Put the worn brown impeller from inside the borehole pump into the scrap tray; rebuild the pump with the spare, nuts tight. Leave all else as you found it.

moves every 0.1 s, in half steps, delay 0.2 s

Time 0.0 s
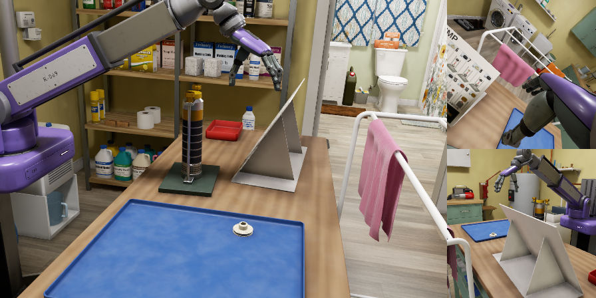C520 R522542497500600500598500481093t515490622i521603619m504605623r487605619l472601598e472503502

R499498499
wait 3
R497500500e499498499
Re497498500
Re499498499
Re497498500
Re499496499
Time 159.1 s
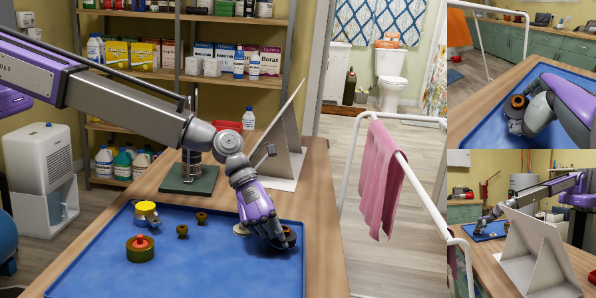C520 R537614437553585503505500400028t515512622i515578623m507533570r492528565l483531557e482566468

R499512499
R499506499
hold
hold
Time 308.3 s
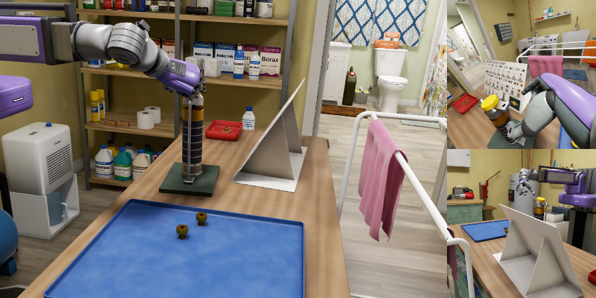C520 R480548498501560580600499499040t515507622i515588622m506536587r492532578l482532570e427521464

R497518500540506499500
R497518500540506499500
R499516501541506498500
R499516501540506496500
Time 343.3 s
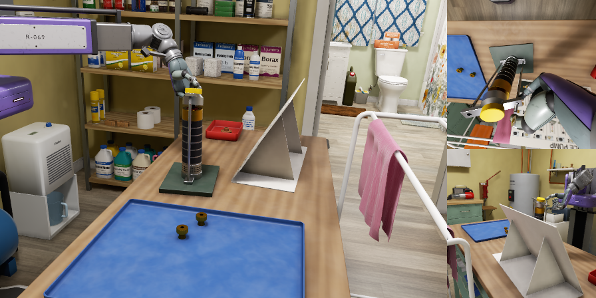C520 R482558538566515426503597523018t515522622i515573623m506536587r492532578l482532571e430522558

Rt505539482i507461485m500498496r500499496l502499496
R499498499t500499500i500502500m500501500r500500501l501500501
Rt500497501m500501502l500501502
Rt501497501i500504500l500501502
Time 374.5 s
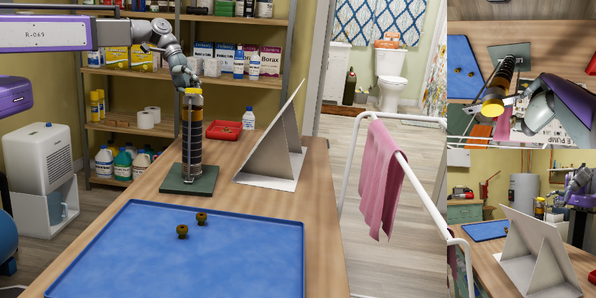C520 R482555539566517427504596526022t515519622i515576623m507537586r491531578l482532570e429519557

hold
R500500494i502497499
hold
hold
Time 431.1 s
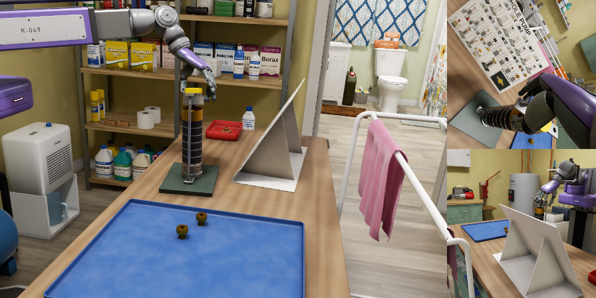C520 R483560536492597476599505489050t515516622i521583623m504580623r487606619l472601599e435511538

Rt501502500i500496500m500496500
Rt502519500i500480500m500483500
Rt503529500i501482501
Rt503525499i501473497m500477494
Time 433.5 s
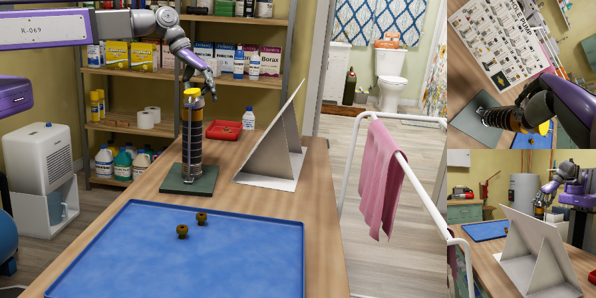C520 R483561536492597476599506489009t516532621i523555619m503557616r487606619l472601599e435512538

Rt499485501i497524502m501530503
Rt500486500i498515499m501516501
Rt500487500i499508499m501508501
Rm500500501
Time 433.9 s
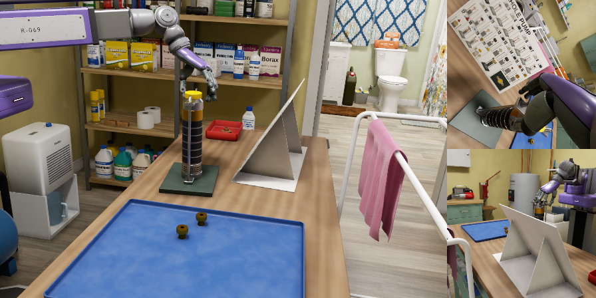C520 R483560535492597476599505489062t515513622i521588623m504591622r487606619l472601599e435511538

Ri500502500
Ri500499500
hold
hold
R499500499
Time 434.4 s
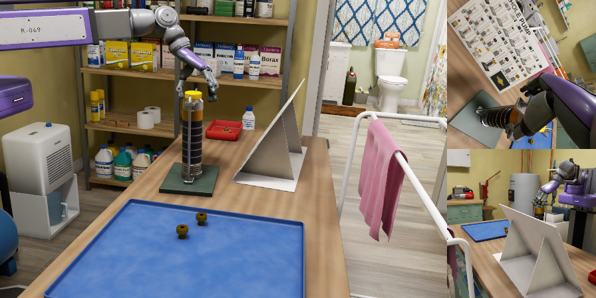C520 R483560536492597476599505489073t515504622i521592622m504591623r487606619l472601599e435511538

hold
hold
hold
R500500497
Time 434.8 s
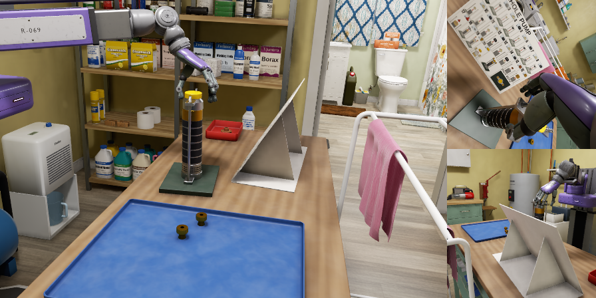C520 R483561536492597476599505489072t515504622i521591622m504591623r487606619l472601599e435512538

hold
hold
R499500499
hold
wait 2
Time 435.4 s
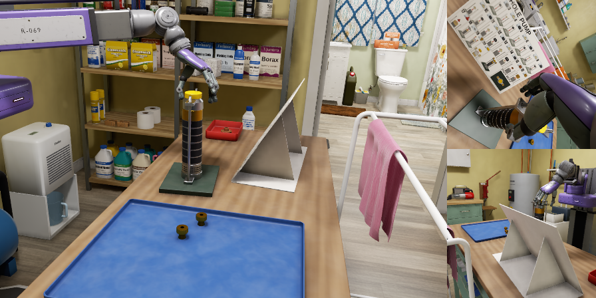C520 R483561536492597476599505489072t515504622i521591622m504591623r487606619l472601599e435512538

hold
R498484496504500498500
R498466490511500497500
R497452483517500494500
R495448473521500492500
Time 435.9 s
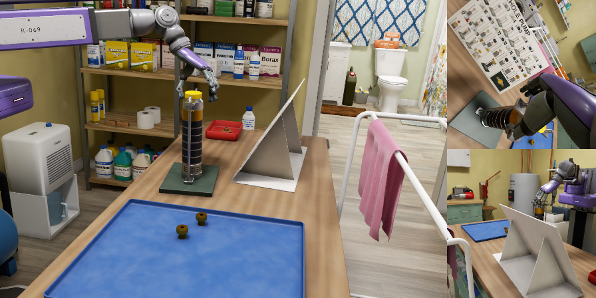C520 R483559535493597478599505490072t515504622i521591622m504591623r487606619l472601599e435511537

R493452458524500492500
R492460445523500494500
R492472448518502495500
R493482461513502495500
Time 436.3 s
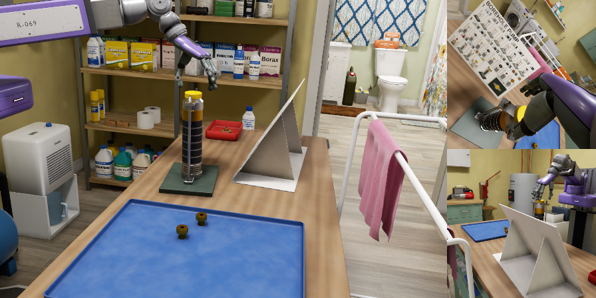C520 R482549528498600494600501490072t515504622i521591622m504591623r487606619l472601599e431503524

R495492476
hold
R498498496501500499500
hold
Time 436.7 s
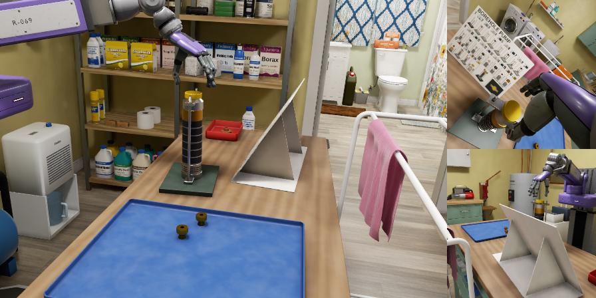C520 R482547523500600500599500489072t515504622i521591622m504591623r487606619l472601599e429501518

R500498497500500500500
hold
Rt500497500i500504500m501503500r500493502l500499501
Rt500492500i501508498m501507500r500469502l501484506
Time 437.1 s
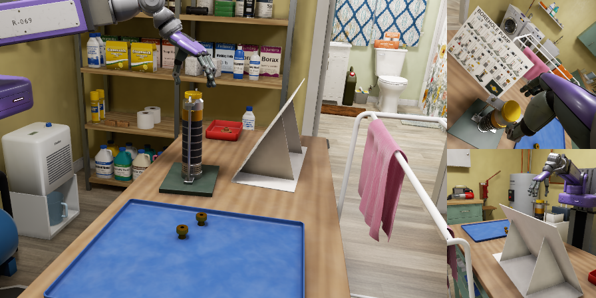C520 R482547523500600500599500489072t515504622i521591622m504591623r487606619l472601599e430501517

Rt500488500i502511497m502511500r502439485l505455503
Rt500489500m502511500r504436461l508440484
Rr504457458l508451470
Ri501502499m501504499r502485475l506474473
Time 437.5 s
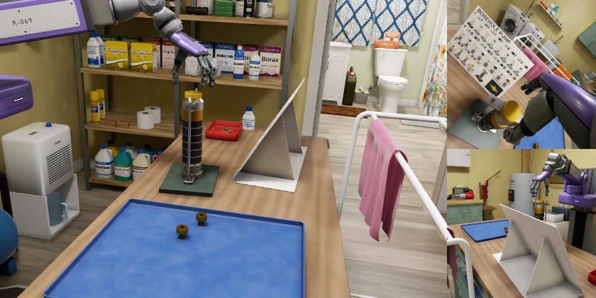C520 R482547523500600500599500489093t515493622i523602620m506601623r489547608l476559603e430501517

Rr501498491
Rr500499496l502498496
R498498487t500504500i500497501m500497500l502499494
R498498468500502500500t500507499i500493502m500493500l502499495
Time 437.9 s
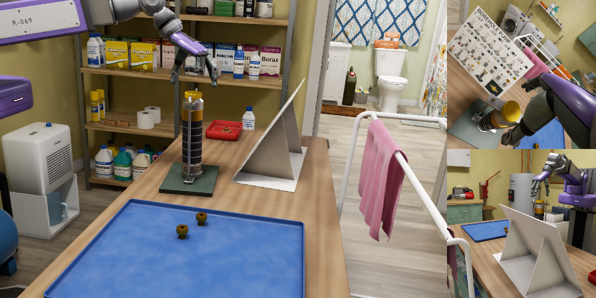C520 R482547523500600500599500489093t515490622i524603619m507605623r491532581l480533576e430501517

R499498441500506500500t500510500i500491503m500490501
R498496415500508500500t500511499i500491502m500489500r500500499
R498498395500510500500t500511500i500492502m500489500
R499504385500510500500t500511500i500491501m500489500
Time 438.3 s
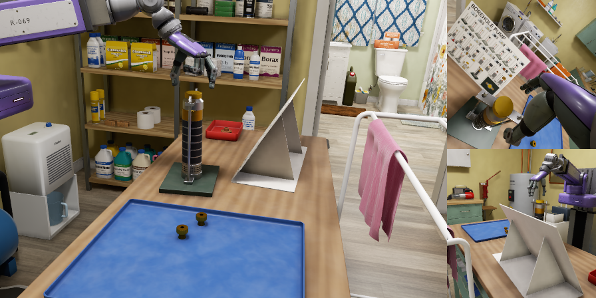C520 R482547513500600500599500486080t515500622i524595622m506595623r491531579l481532571e429501509

R499516385500510500500t500510500i500490501m500489500
R499530388500510500500t500508500i500489500m500489500
R499550397499512499500t500506500i500495500m500495500
R499566408499512499500t500505500i500496500m500495500
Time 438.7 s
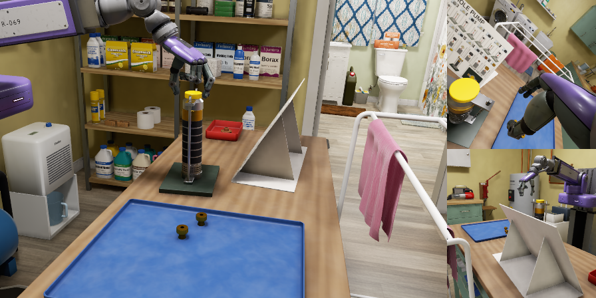C520 R482550490500600501598500480055t515512622i524583623m506582623r491531578l482532571e429504493

R498580415497512500500t500505500i500496500m500497500
R498586421499510501500t500510498i499490499m500490498r500500498l501500499
R498588424500510500500t500496500i500499500m500499500r500500499l501500500
R498590426499510499500t500497500i500500501
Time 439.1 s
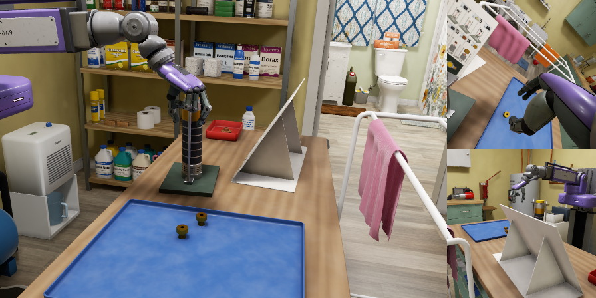C520 R482563474500600501596500473044t515518622i524578623m506577623r491531578l482532571e430513483

R498588426499510499500t500499500i500500501m500501500
R498588426497510500500t502525493i499486498m499488496r500499497l501500498
R498586429499512501500t500502500i500500499m500501500r500501500l501500500
R499582432500510500500r500500501
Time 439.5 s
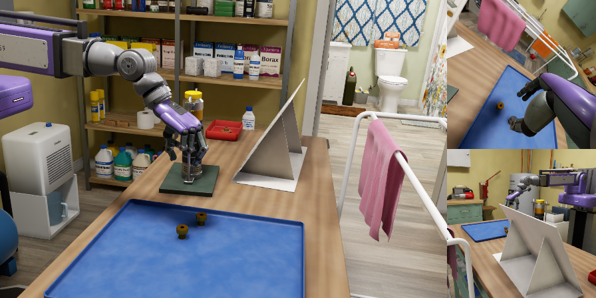C520 R482584457500600501594500465034t516523621i523572623m506572622r491531578l482532570e431531469

R500570442499508499500r500500501
R499550458499506499500
R499528475
R497512489
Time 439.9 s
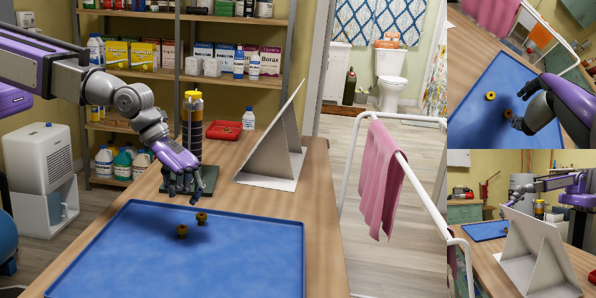C520 R482598445500600501592500460041t515520622i524576623m506576623r491531578l482532570e432543461

hold
hold
R500498500
hold
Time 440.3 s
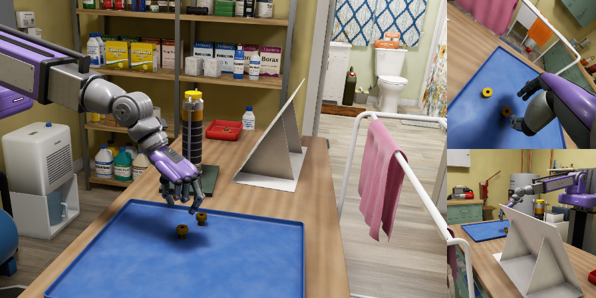C520 R482600444500600500591500459042t515519622i524576623m506576623r491531578l482532570e432545460

hold
R499498501
hold
R499498501
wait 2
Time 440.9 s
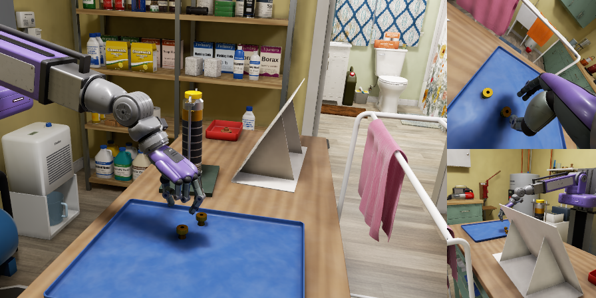C520 R482600444500600500591500459042t515519622i524576623m506576623r491531578l482532570e432545460

hold
R500518500
R500540500
R499556499
R499558499
R497550500
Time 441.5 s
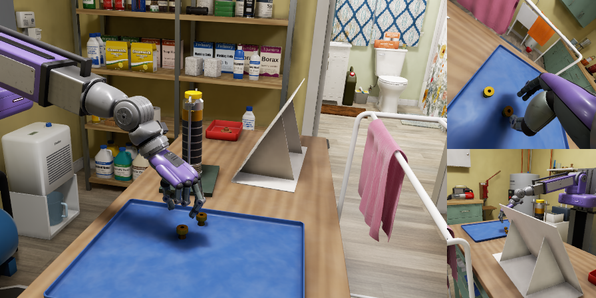C520 R482605444500600500591500460042t515519622i524576623m506576623r491531578l482532570e433550460

R497538500
R499520499
hold
hold
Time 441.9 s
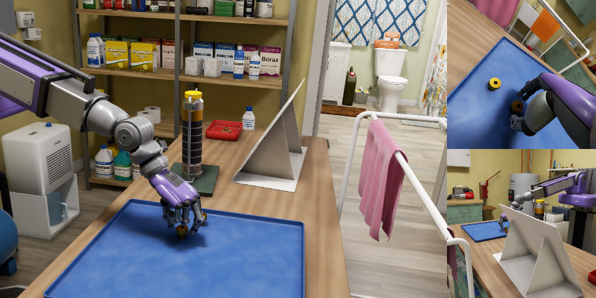C520 R482615444500600500591500460042t515519622i524576623m506576623r491531578l482532570e433557460

R499498501
hold
Rt500504500i500498500m500497500
Rt500508500i500494500m500493500
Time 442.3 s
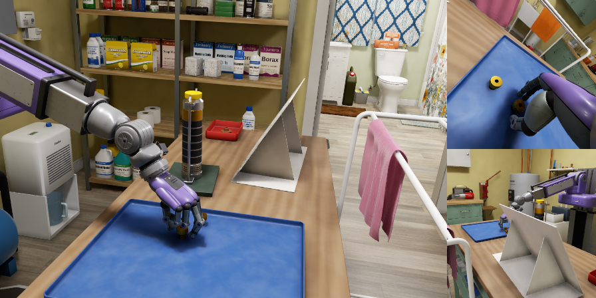C520 R482615444500600500591500460042t515519622i524576623m506576623r491531578l482532570e433557460

R499498499t500511500i500491500m500490500
Rt500511500i500490500m500489500
Rt500505500i500491500m500495500
Rt500498500i500496500m500499500
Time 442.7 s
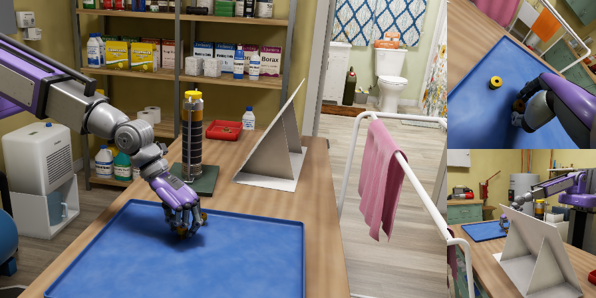C520 R482615444500600500591500459023t515529622i524568623m506567623r491531578l482532570e433557460

Rt500504499i500500499m500498499r500500499
Rt501511496i499499499m500495498r500499496l501500497
Rt501509497i499500499m500496498l502499496
Rt501509497i499497499m500495498r500499496
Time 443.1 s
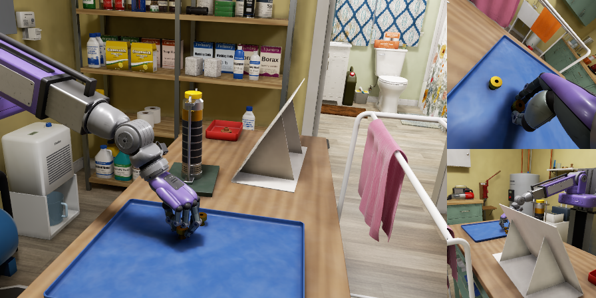C520 R482615444500600500591500459021t515530622i524566623m506565623r491531578l482532570e433557460

Ri499496499r500499496l502499496
Ri500495499r500499496l501499496
Rm499494498r500499496l501499496
Rt500509497r500499496l501500496
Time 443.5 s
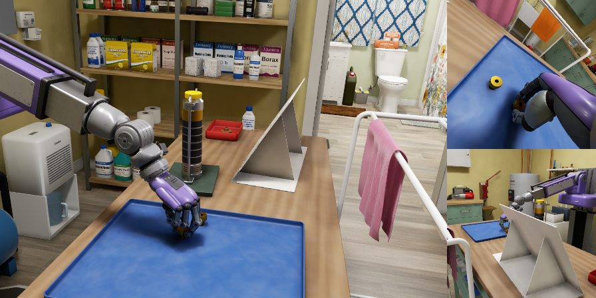C520 R482615444500600500591500459020t516531621i523567622m507566623r492530574l483531565e433557460

Rr500499496
R499494499m500494498r500499496l501500498
R499478499t500510497r500499496l500500498
R499454501i499495499m500493498r500500496
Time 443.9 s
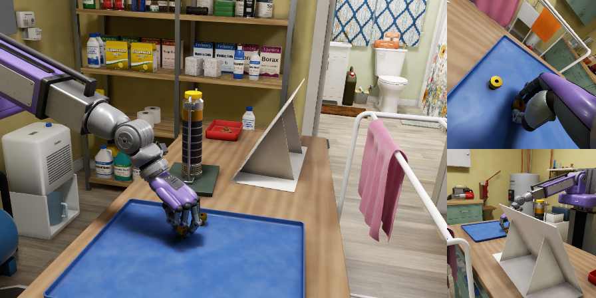C520 R482615444500600500591500459020t516531621i524566622m506565623r492528569l484530560e433557460

R499426504l500501499
R499406510500496500500t500511496r500500497l500501499
R499396524500486500500t500512496i499494499m500493497r500500497
R498398542500474500500m500492497
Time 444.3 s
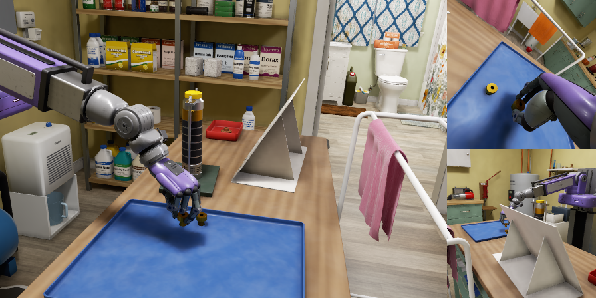C520 R482602445500600500592500460019t516531621i524566622m506565623r492528566l483531557e432546461

R500404558500466500500r500501498
R500410566500462500500
R499412571500458500500
R499414571501458501500
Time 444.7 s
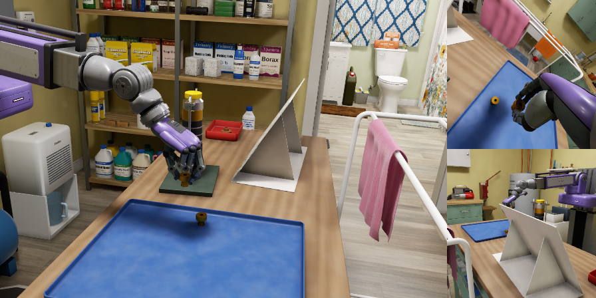C520 R483582456500600499598500481019t516531621i524566622m506565623r492529564l483531557e431530465

R499414571503458500500
R500414569503458500500
R500412569503458500500
R502412571503458500500
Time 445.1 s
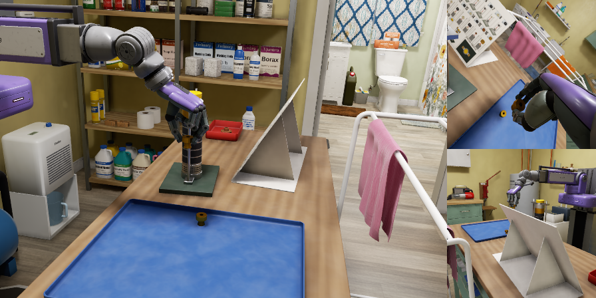C520 R482565470500600499600500510019t516531621i524566622m506565623r492529564l483531557e431516471

R500420575501458499500
R499432579500458500500
R500446589501458501500
R501462595501458501500
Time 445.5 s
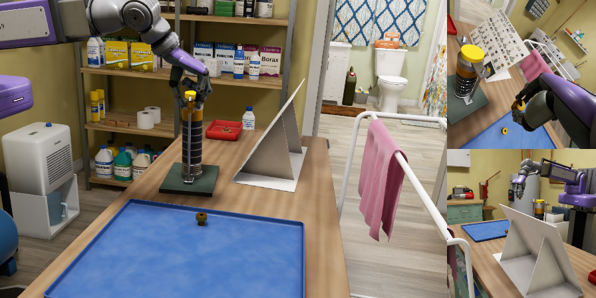C520 R483549486500600499592500538019t516531621i524566622m506565623r492529564l483531557e434503477

R501478603503458500500
R499490608503458500500
R500498610503458500500
R500500610501460501500
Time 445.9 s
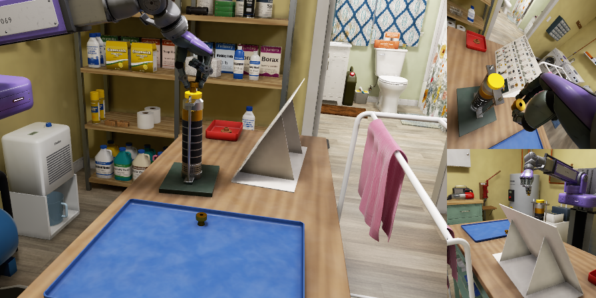C520 R483544506500600499577500563019t516531621i524566622m506565623r492529564l483531557e439498488

R501502606501462501500
R499502599503462500500
R500500578503470500500
R498500554503480500500
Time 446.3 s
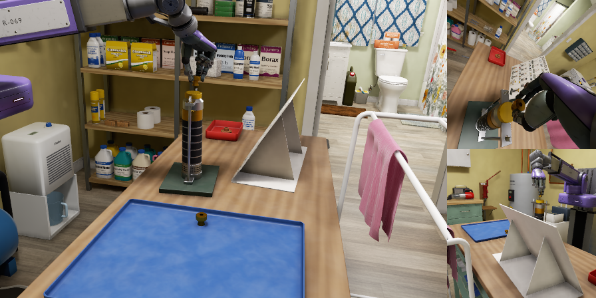C520 R483544528500600499557501582019t516531621i524566622m506565623r492529564l483531557e445498502

R499500527
hold
R499498499500498500500
R499498499
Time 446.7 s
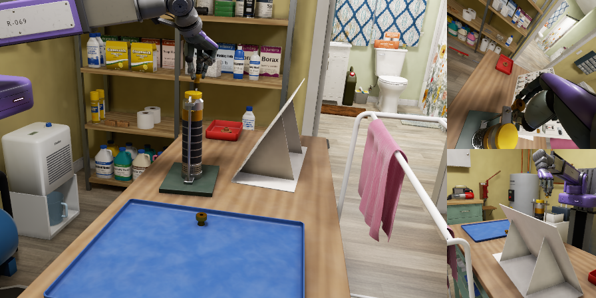C520 R483544536500600500550500587019t516531621i524566622m506565623r492529564l483531557e448499507

Rt499512496
R499500499501498499500
R497502497501492499500
R497506494500486500500
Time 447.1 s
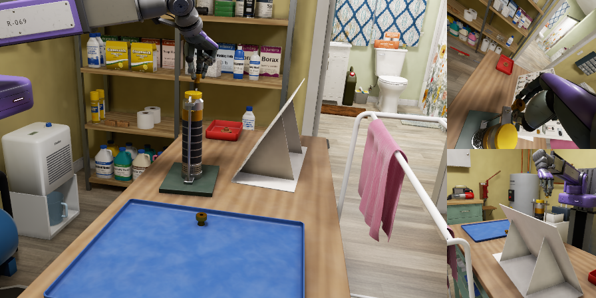C520 R483544536500600500549500587019t515531621i524566622m506565623r492529564l483531557e448499508

R497508494500484500500
R498508496500484500500
R497506497500484500500
R497508497501486501500
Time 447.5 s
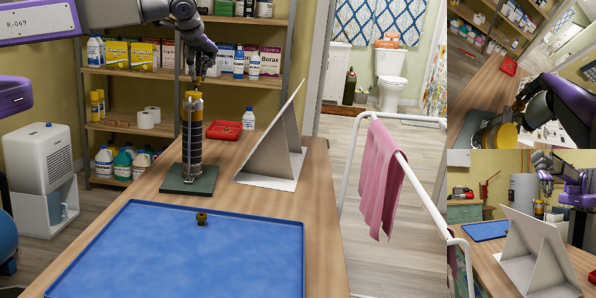C520 R483546535500600500539500592019t515531621i524565622m506565623r492529564l483531557e451500506

R497514497501490501500
R498518496500494500500
R497518497500494500500
R497512497500496500500
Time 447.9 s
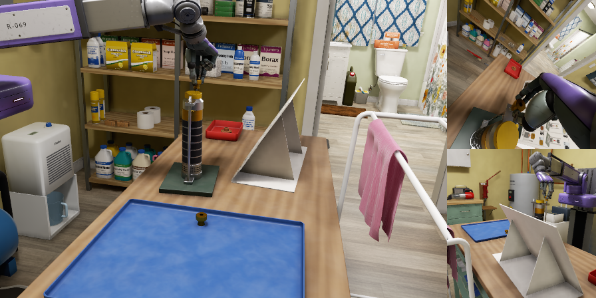C520 R483550535500600500532500595019t515531621i524565622m506565623r492529564l483531557e453503506

hold
hold
R499500499500532500500
R499500499500566500500
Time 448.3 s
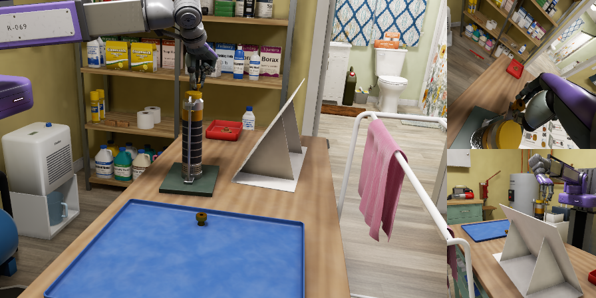C520 R483551535500600500530500595019t515531621i524565622m506565623r492529564l483531557e453504506

R499498499499592499500
R499500499499604499500
R499500499499610499500
R500500500499610499500
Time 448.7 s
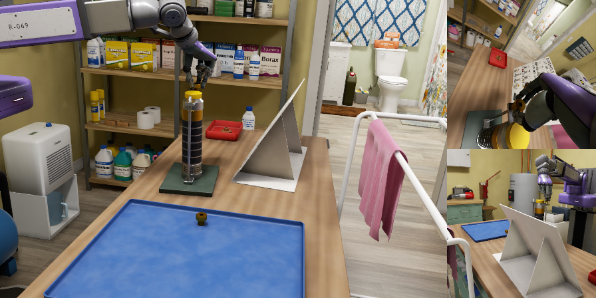C520 R483551535499600500578501563019t514531621i524565622m506565623r492529564l483531557e439505512

R500500500499612499500t502512496
R499500499499612499500
R499500499499612499500
R500500500499610499500
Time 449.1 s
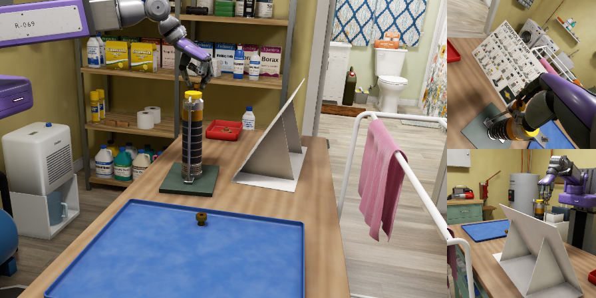C520 R483551536499600501600501500019t514530621i524565622m506565623r492529564l483531557e432505523

R500500500497610500500
R500498500499612501500
R500498500499612501500
R500500500497610503500
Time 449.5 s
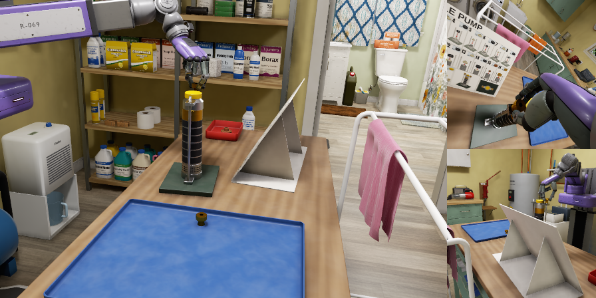C520 R483551536501600501564501423019t515530621i524565622m506564623r492529564l483531557e439505544

R500500500497602503500
R500498500499586504500
R497498500500554503500
hold
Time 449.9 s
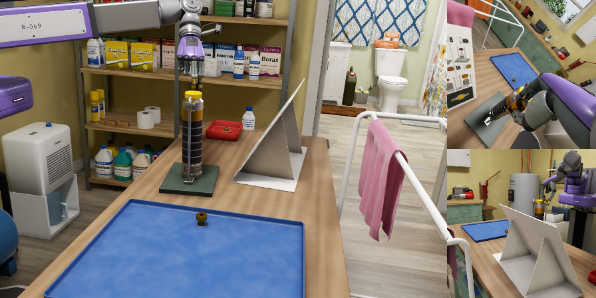C520 R483551536501600500499500400019t514530621i524565622m506565623r492529564l483531557e456504553

hold
hold
R497498497t501506498i499497499m500496498
R498496496500492500500t499500500i500499500m500499500r500500501
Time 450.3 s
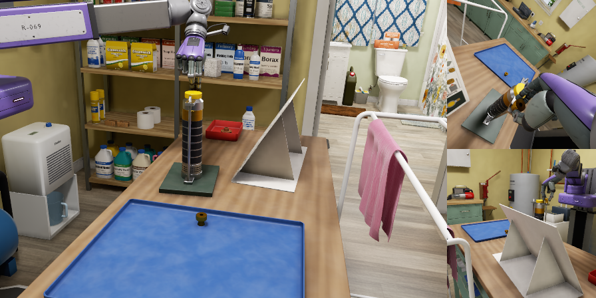C520 R483551536500600500490500400019t515531621i524565622m506565623r492529564l483531557e459504554

R498496496500464500500t500499500i500501500m500501500r500499500
R497496497500434500500m500501500r500500499
R497498497500410500500t500500499i500502500m500501500r500500499
R497498497500396500500t500499500m500502500
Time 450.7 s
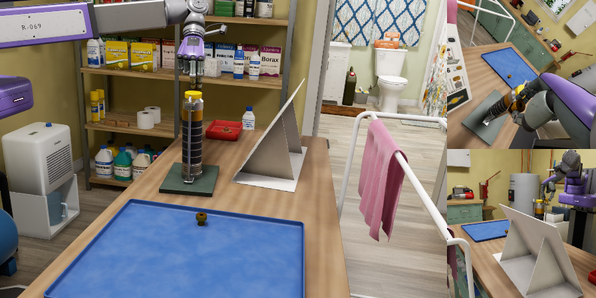C520 R483551536500600500514500401023t515528622i524566622m506566623r492528565l483531557e453504552

R497498497501390499500t499497500i500504500m500504500
R497498497501388499500t499497500i500502500
R497496497501390499500t500498500i500501500m500502500
R499496499501390499500t500498500m500502500r500500503l500500503
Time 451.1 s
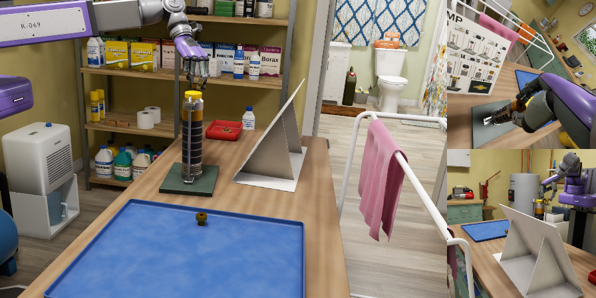C520 R483551536499600500577501437029t514526621i524569622m506570623r493529565l483531557e437504541

R499498499503390497500i500501500l500500505
R497498497503388497500r499502509l499501510
R498498496503390497500i500502500l499501506
R500496497504388498500r499501504
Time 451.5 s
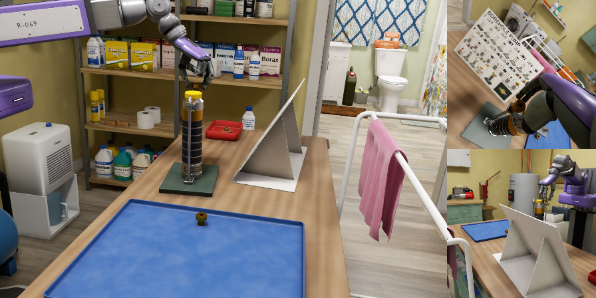C520 R483551536499600499600501509031t514524621i524570622m506572623r492529569l483531562e432505524

R500498497503390500500r500501503l500501502
R500496497503390500500r500501504l500501505
R500496497503400500500
R500496497504414501500l500500504
